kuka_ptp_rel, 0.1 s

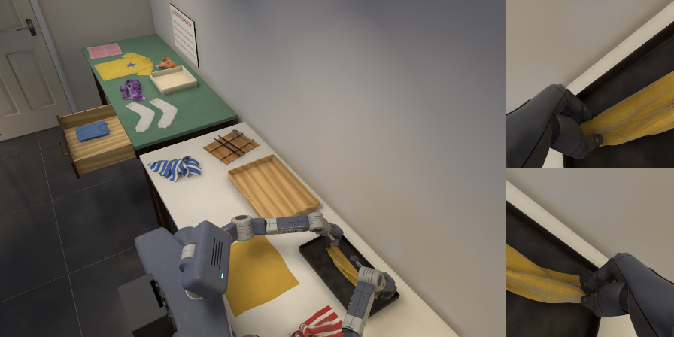R joints 19 73 -67 56 43 -67 34, 702 -130 857, 0 0 -100, 100 1 0, 0, tips 14 40 125, 22 51 126, 4 50 126, -13 47 122, -27 49 109. L joints 18 69 -64 53 39 -64 32, 709 148 826, 0 0 -100, -100 -1 0, 5, tips 15 -27 125, 24 -48 125, 5 -47 125, -13 -47 122, -28 -49 110. Torso joints 484. Base. Camera -98 -537 2159, 37 65 -66, 87 -49 0

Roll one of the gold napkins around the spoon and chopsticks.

L: PTP_REL {A1 0.00, A2 0.15, A3 0.10, A4 0.12, A5 0.05, A6 -0.25, A7 0.00}
L: GRIP(0.0)
